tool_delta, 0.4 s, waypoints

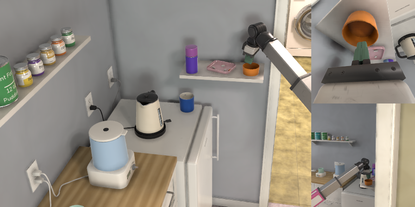R 425 906 1926, -14 97 21, -58 9 -81, 0. Camera 1198, -3 51 86, 100 7 0

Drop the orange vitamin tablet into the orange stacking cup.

R419526532491489502529
